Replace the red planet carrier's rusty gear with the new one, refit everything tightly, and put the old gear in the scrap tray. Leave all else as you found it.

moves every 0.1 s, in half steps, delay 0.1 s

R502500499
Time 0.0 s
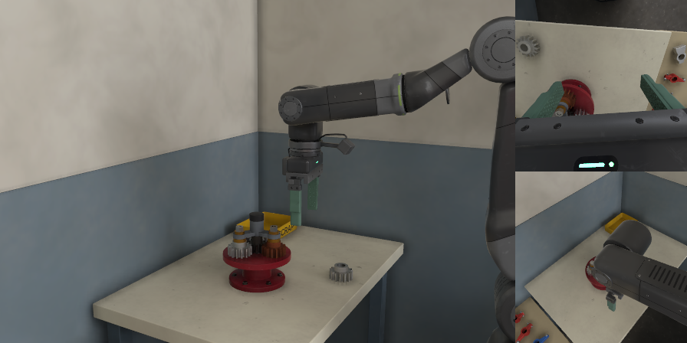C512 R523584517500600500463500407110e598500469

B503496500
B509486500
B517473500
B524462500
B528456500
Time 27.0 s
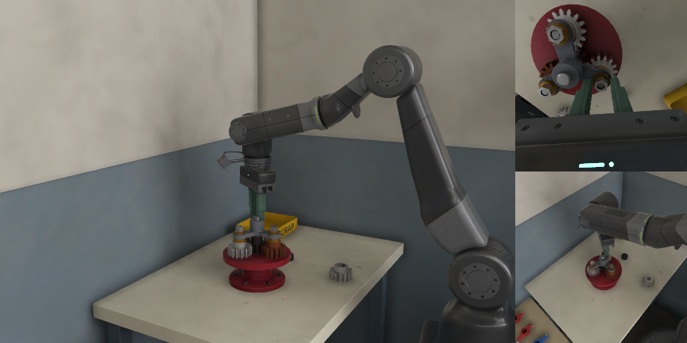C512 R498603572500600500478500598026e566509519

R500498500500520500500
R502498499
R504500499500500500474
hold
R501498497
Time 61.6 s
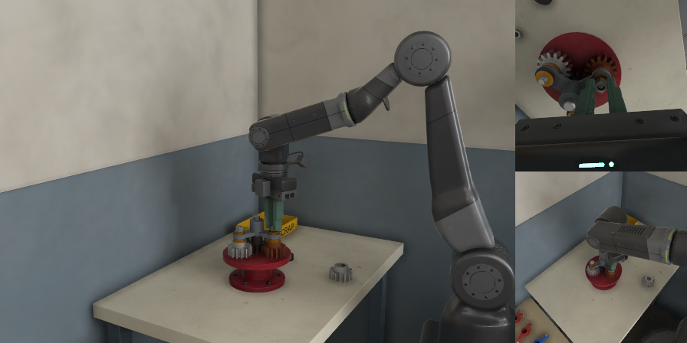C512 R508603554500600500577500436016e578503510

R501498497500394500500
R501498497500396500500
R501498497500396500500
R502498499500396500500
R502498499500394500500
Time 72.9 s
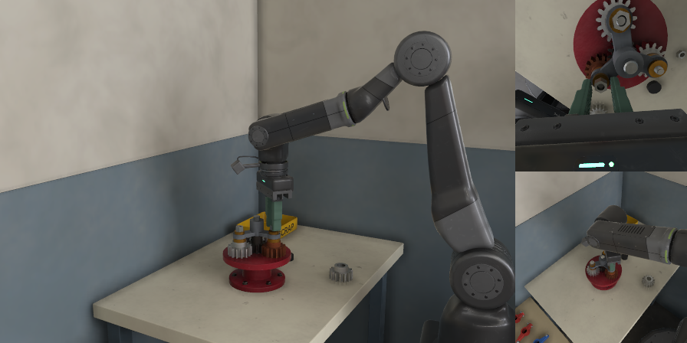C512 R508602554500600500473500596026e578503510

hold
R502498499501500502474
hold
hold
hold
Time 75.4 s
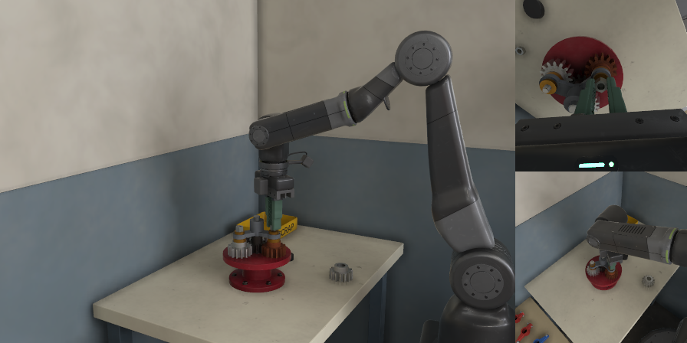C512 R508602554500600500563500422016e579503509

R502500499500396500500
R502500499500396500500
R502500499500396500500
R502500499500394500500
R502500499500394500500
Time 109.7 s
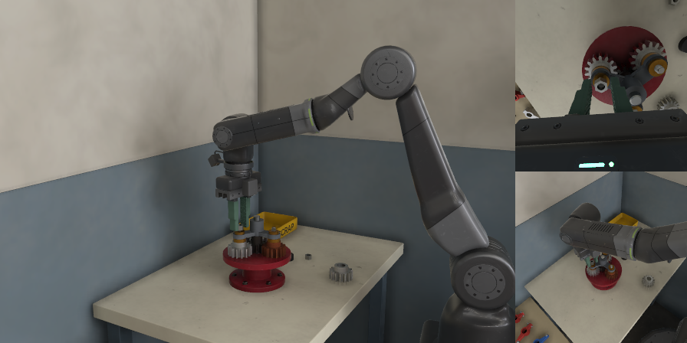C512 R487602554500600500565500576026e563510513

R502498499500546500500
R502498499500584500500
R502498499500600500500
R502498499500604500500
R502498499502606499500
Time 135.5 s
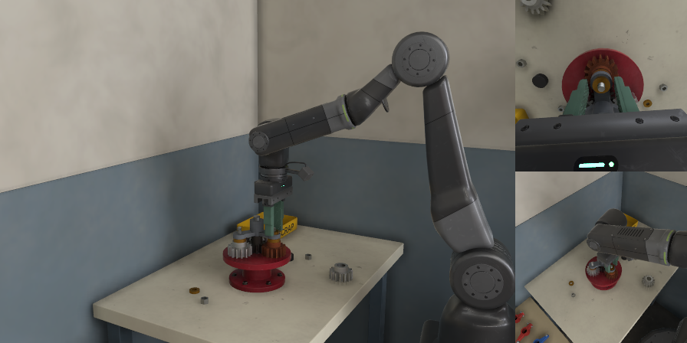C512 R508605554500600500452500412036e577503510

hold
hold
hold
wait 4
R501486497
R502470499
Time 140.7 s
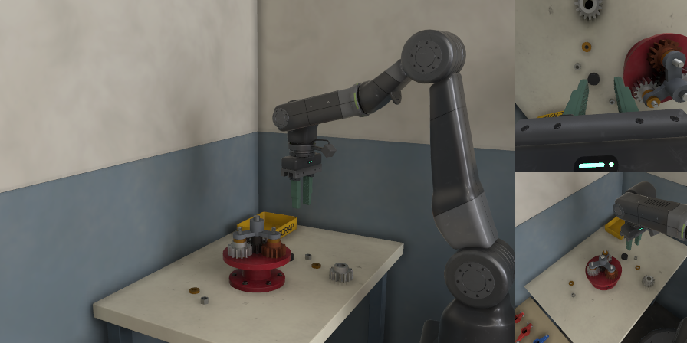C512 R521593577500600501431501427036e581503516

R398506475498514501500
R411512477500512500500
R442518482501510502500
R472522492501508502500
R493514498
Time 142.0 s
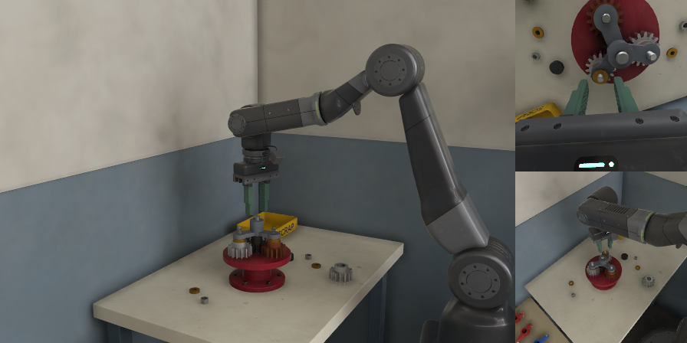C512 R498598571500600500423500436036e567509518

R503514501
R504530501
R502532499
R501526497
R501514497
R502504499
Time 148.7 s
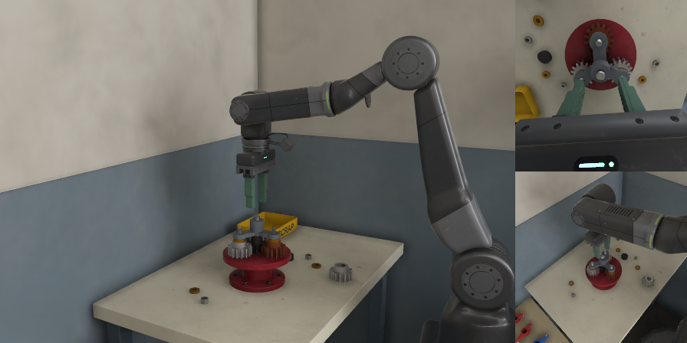C512 R497589560500600500451500413047e573505512

hold
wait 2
R502514499
R502530499
R502548499
R502558499
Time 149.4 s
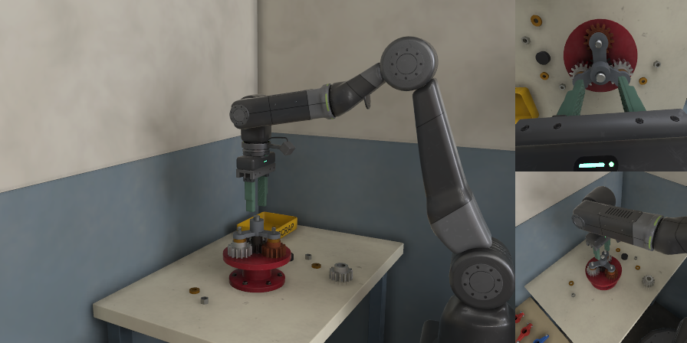C512 R497594560500600500452500413047e571506513

R502548499
R502530499
R502512499
hold
hold
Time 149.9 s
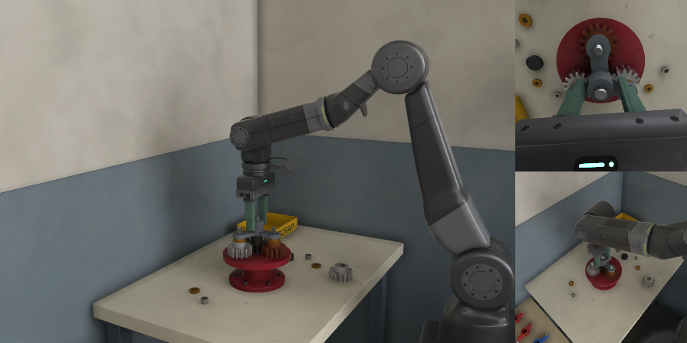C512 R497603560500600500452500413047e569507514

R502498499500500500460
R502500499500500500460
R502498499500500500460
R502498499502500499460
R502498499502500499490
R501498497500500500490
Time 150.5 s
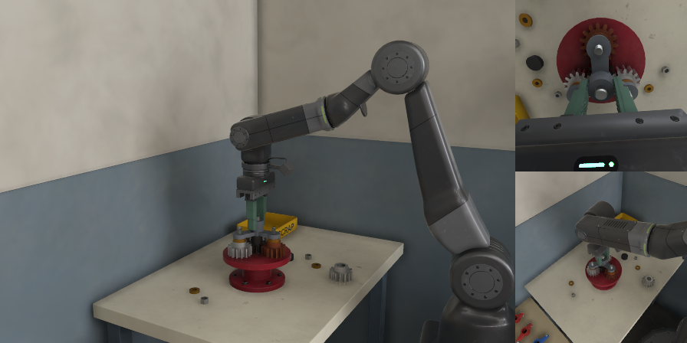C512 R497604560500600500452500413034e569507514

R502498499500500500490
hold
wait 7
R504484499
R504466499
R502448499
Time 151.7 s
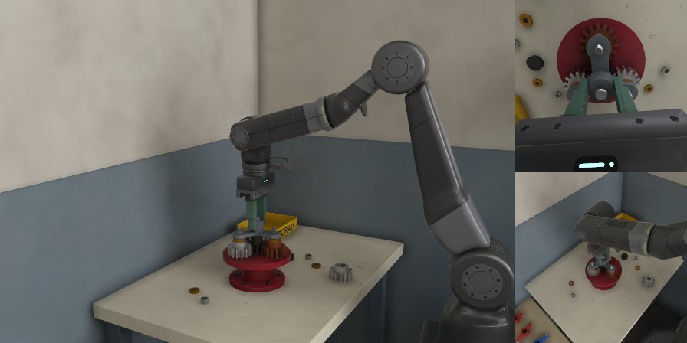C512 R498602560500600500452500413034e570507513

R501438497
R501436489
R498442473
R492464442
R489484411
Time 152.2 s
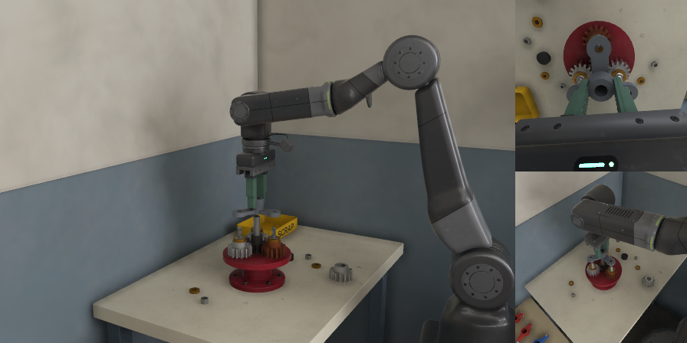C512 R497587556500600500451500413034e575504509

R488494395
R488498393
R487514397
R487536404
R492562425
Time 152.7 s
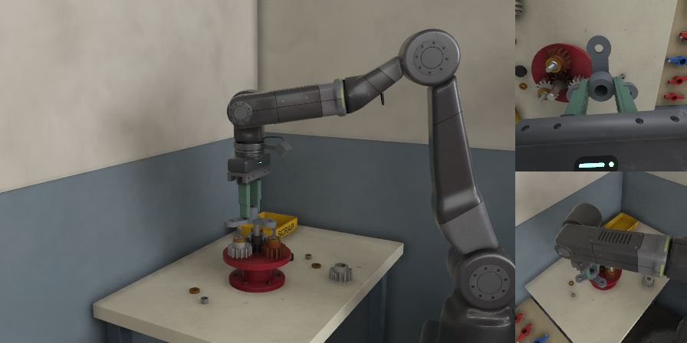C512 R493589527500600501452500413034e578503500

R495586449
R497600471
R500604485
R503602495
R503596501
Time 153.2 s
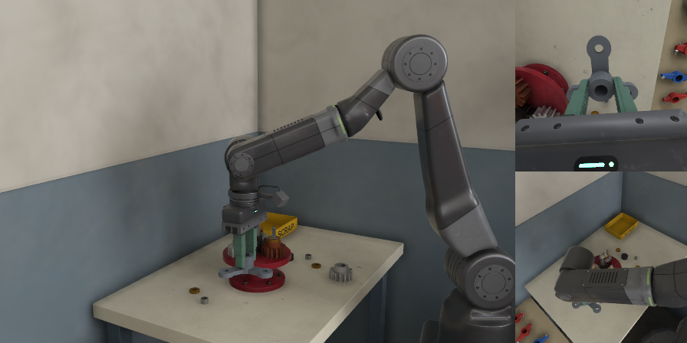C512 R492619517500600500452500413034e566507499

R503576501
R503552501
R504530501
R503520501500500500511
R503510501
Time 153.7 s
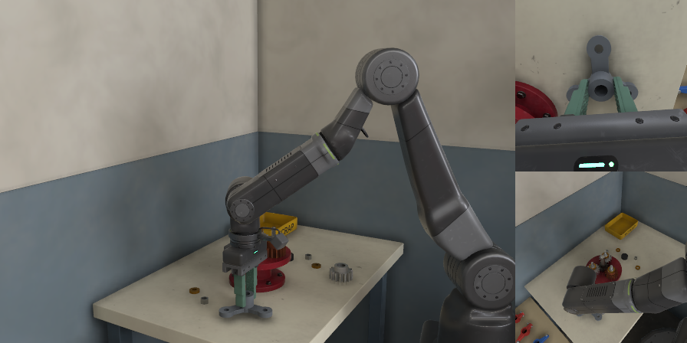C512 R492633517500600500452500413034e557511499

hold
hold
hold
hold
R502500499
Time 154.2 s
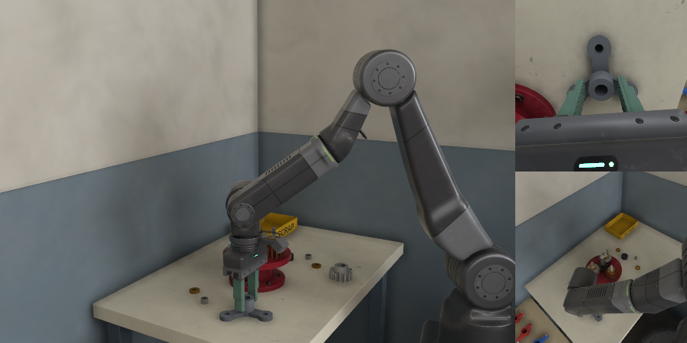C512 R492634517500600500452500413045e557511499

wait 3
R502484499
R502466499
R502440499
R503418501
R504402505
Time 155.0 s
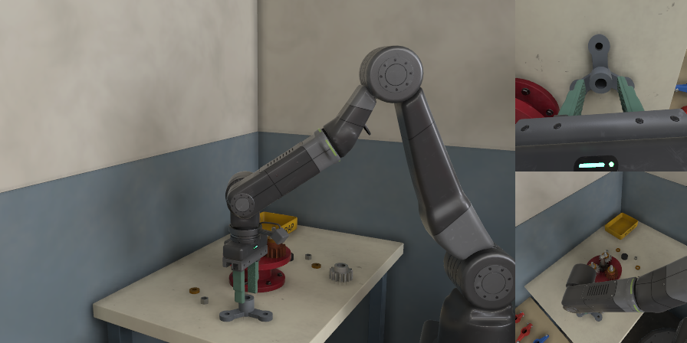C512 R492624517500600500452500413045e564508499

R505398511
R511400524
R518406538
R529428560
R537452579500500500497
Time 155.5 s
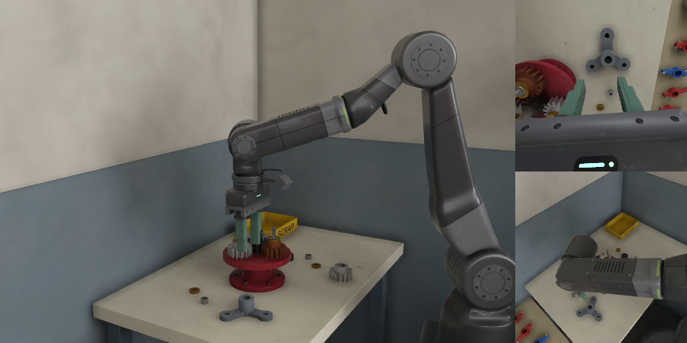C512 R495597524500600500452500412045e578503501

R541476592
R542494596
R540506590
R537512579
R524520551
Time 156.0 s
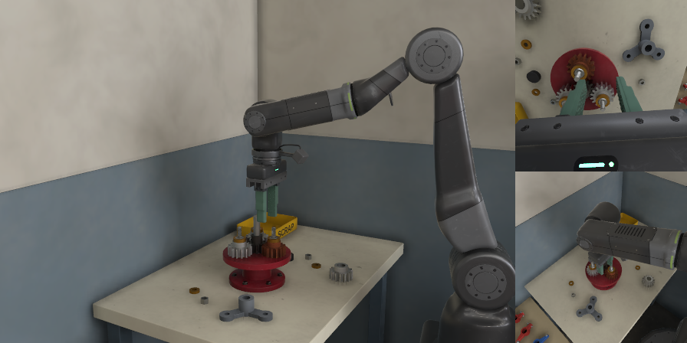C512 R506594549500600500452499413042e581502507

R511522524
R504514507
hold
hold
hold
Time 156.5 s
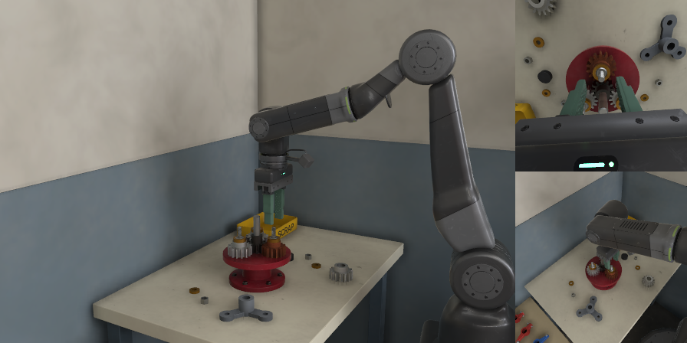C512 R508598554500600500452500413042e580502509

R502510499
R502524499
R500540500
R499550498
R501540497
R502524499
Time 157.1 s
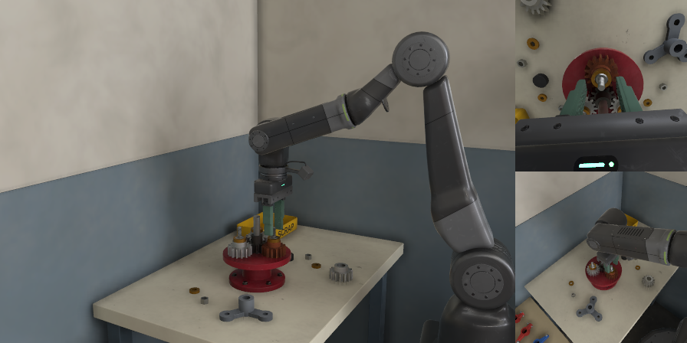C512 R508607554500600500452500413042e576504510

R502510499
hold
hold
R502500499500500500460
R502500499500500500460
R502498499500500500460
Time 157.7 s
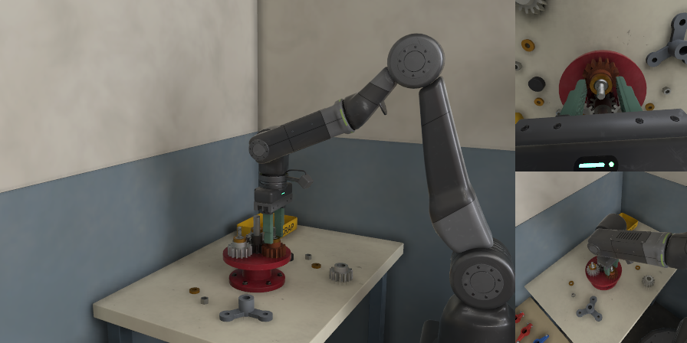C512 R508610554500600500452500413042e575504511

R502498499
R502498499500500500460
hold
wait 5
R502486499
R502470499
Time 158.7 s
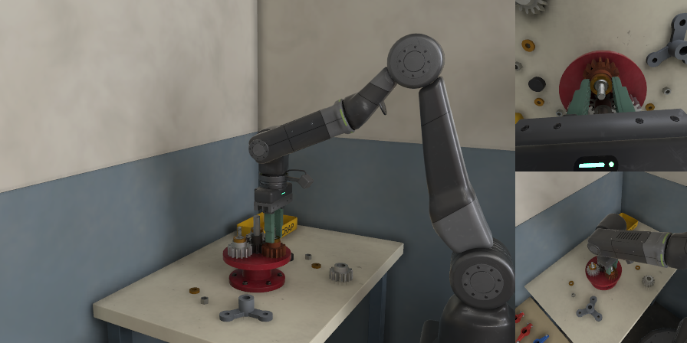C512 R508608554500600500452500413030e576504510

R504452499
R510440497
R536438493
R565450488
R585482482
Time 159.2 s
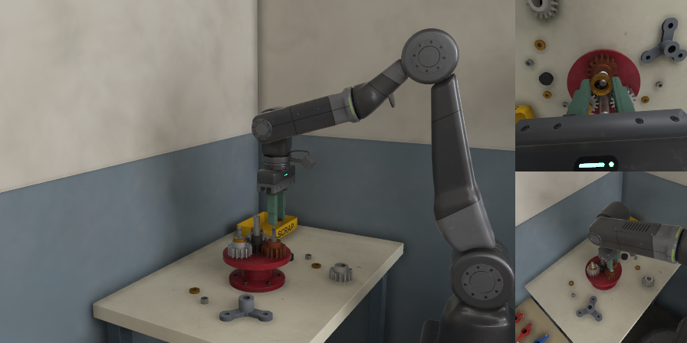C512 R513595553500600500452500413030e588500506

R588520481
R569558487
R546586492
R524602495
R511604496
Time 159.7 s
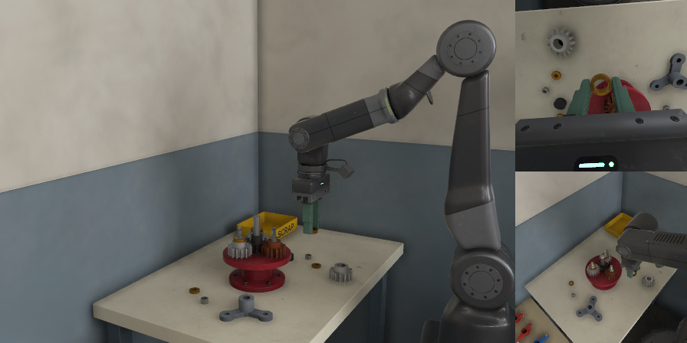C512 R532612549500600500452500413030e592499505

R506602498
R502594499
R500574500
R502552499
R502532499
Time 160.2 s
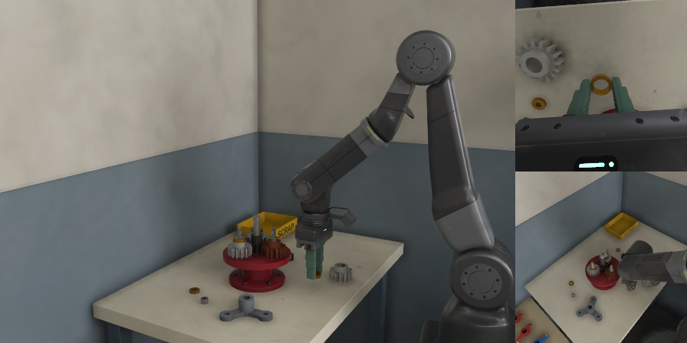C512 R532634549500600500452500413030e577504512

R502520499501500502512
R501510497
hold
hold
hold
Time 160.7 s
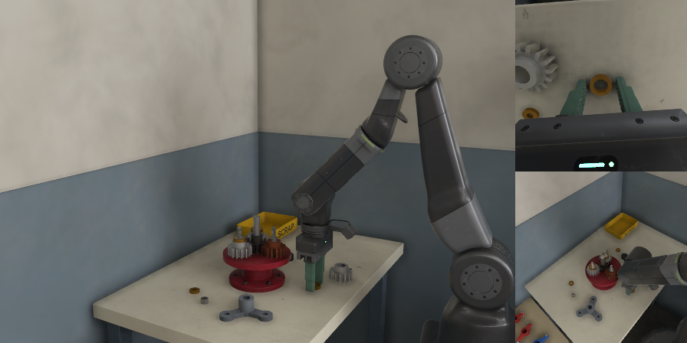C512 R532638549499600500452500413042e574505513

hold
hold
R500500500
hold
R500500500
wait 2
R500486500
R500468500
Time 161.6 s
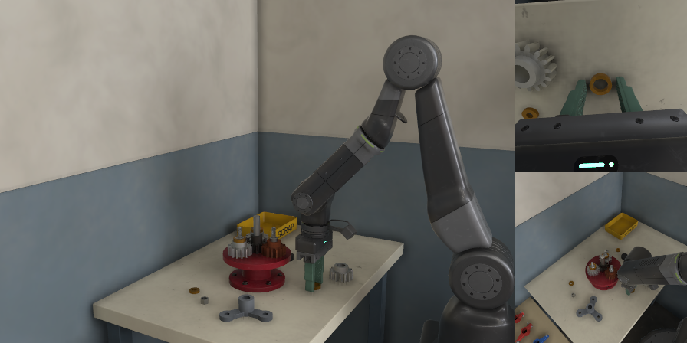C512 R532636549500600500452500413042e575505513

R502440499
R502416499
R500400500
R496396499
R486396502
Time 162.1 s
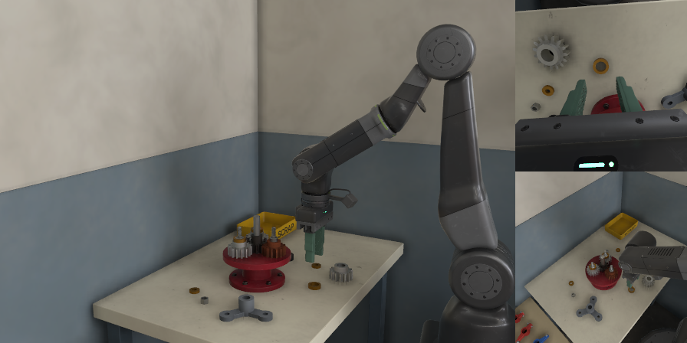C512 R531614549499600500452500413042e592500505

R472400504
R449416510
R427438514499500498505
R415470516
R417500515
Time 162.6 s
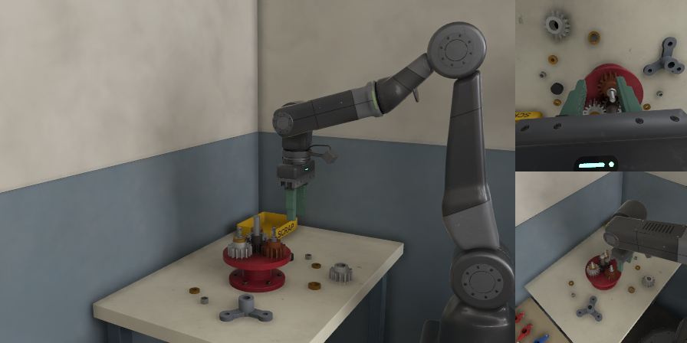C512 R516594552500600500451500413043e588500506

R442518509
R474524504
R494514502
R500504500
hold
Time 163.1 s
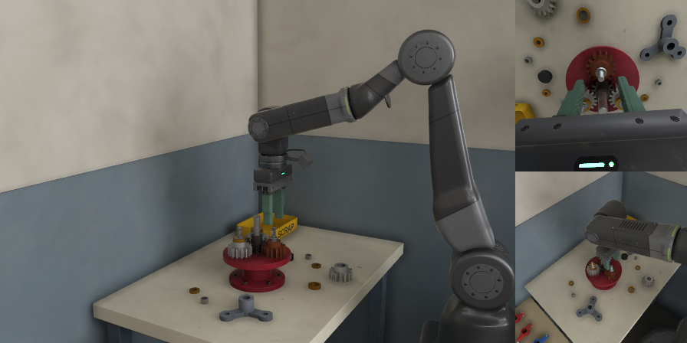C512 R508598554500600500452500413047e580503509

hold
R502514499
R502532499
R502550499
R502560499
R502550499
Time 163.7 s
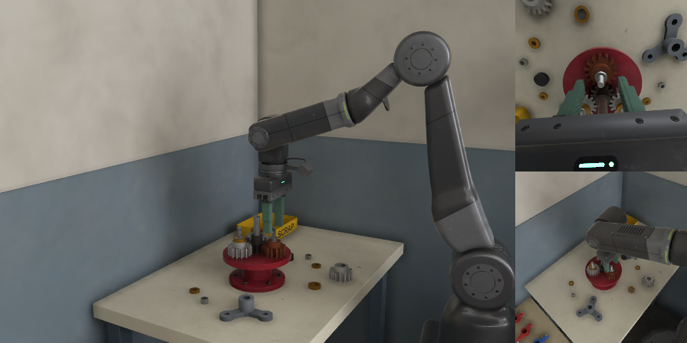C512 R508606554500600500452500413047e576504510

R502532499
R502514499
hold
hold
R502498499501500502460
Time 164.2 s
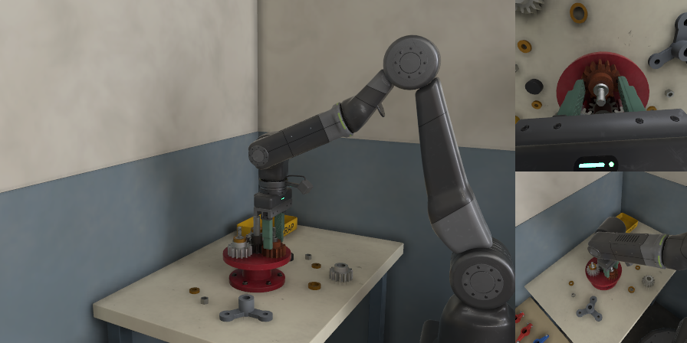C512 R508613554500600500452500413047e574505511

R502498499501500502460
R502498499500500500460
hold
hold
R501498497500500500490
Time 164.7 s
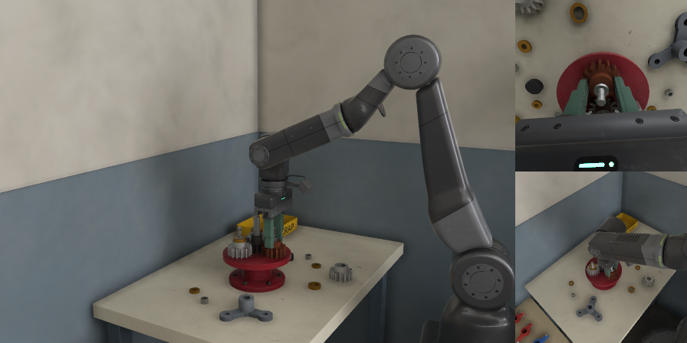C512 R508613554500600500452500413034e574505511

R501498497500500500490
R502498499500498500490
hold
R502498499500500500500
hold
R502496499
R502486499
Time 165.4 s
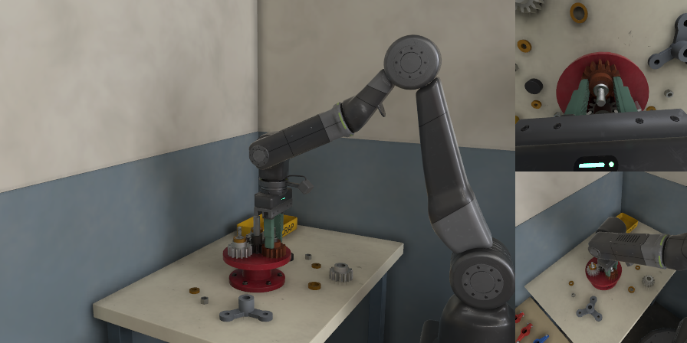C512 R508612554500600500452500412034e574505511

R500474500
R502466499
R502460499
R502462499
R501470497
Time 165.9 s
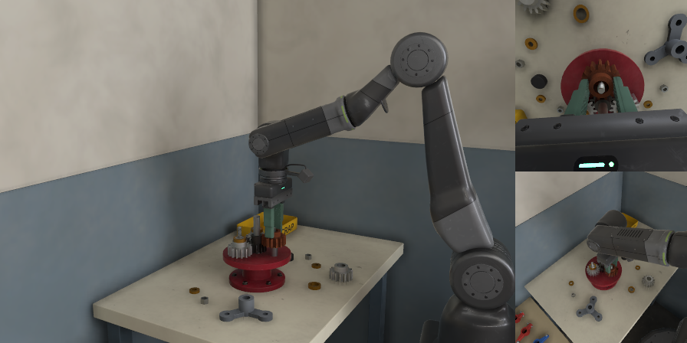C512 R508604554500600500452500412034e577503510

R501482497
hold
hold
R502498499
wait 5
R501496496
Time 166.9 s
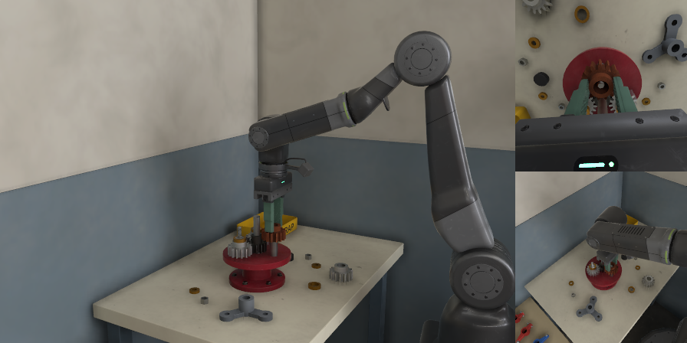C512 R508603554500600500452500412034e578503509

R500496494
R500496492
R497496490
R497494490
R497492490
